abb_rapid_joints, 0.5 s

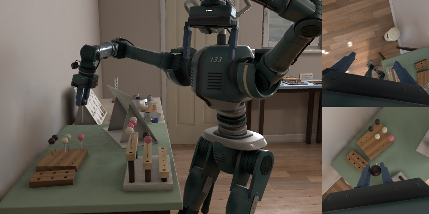R joints 116 53 -111 97 -90 92 -74, 498 -335 287, 12 -24 -96, -91 -42 -1, 28. L joints 152 50 -124 84 -65 103 -129, 451 352 508, 20 8 -98, 42 -91 1, 110. Torso joints 438. Base. Camera 1102 1010 567, -59 -78 -21, -80 60 -2
T_ROB_R: MoveAbsJ [115.7,53.5,-111.2,97.5,-90.4,91.7,-73.6], vmax, fine, tool0;
T_ROB_R: g_MoveTo 28.0;
T_ROB_L: MoveAbsJ [151.7,49.8,-123.7,84.1,-65.0,102.8,-128.7], vmax, fine, tool0;
T_ROB_L: g_MoveTo 110.0;
Set_torso [437.7];
Set_base [0.0,0.0,0.0];

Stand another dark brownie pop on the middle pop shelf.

T_ROB_R: MoveAbsJ [123.2,48.6,-107.0,112.1,-78.2,99.2,-48.6], vmax, fine, tool0;
T_ROB_R: g_MoveTo 26.1;
T_ROB_L: MoveAbsJ [151.7,49.6,-123.7,83.8,-65.0,103.0,-128.8], vmax, fine, tool0;
Set_torso [436.0];
Set_base [-0.2,0.0,0.0];
